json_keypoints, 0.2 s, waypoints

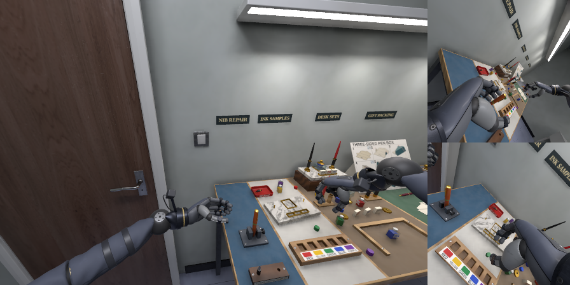R 470 -492 197, 0 0 -100, 98 20 0, 30, tips 15 24 124, 24 69 125, 6 69 125, -10 40 66, -22 39 60. L 516 -130 178, -46 -88 -7, -89 46 8, 51, tips 16 -14 124, 21 -79 126, 4 -80 126, -13 -79 121, -27 -82 109. Base. Camera 141 -16 593, 92 -17 -36, -18 -98 0
{"right": {"points": [470.2, -492.4, 317.3, 445.5, -497.0, 197.3, 495.0, -487.1, 197.3], "thumb": [15.1, 23.9, 124.4], "index": [23.9, 69.2, 125.1], "middle": [6.2, 69.4, 125.3], "ring": [-10.0, 40.3, 65.8], "little": [-21.6, 38.7, 59.6]}, "left": {"points": [571.1, -23.5, 187.0, 484.3, -113.4, 180.9, 546.8, -145.6, 175.2], "thumb": [15.7, -14.0, 124.4], "index": [20.9, -79.3, 125.6], "middle": [3.9, -79.6, 125.8], "ring": [-12.6, -79.3, 121.3], "little": [-27.2, -82.2, 108.9]}, "base": [0.0, 0.0, 0.000]}

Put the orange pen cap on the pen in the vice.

{"right": {"points": [470.0, -492.9, 317.3, 445.3, -497.5, 197.3, 494.9, -487.7, 197.3], "thumb": [14.9, 23.9, 124.4], "index": [23.9, 69.6, 125.3], "middle": [5.6, 70.1, 125.3], "ring": [-10.0, 40.4, 65.2], "little": [-21.1, 39.1, 59.3]}, "left": {"points": [555.1, 3.6, 201.4, 468.1, -86.2, 197.4, 530.3, -118.4, 188.6], "thumb": [15.5, -14.2, 124.4], "index": [20.9, -79.7, 125.6], "middle": [3.7, -79.9, 125.8], "ring": [-12.6, -79.4, 121.3], "little": [-27.1, -82.4, 108.9]}}
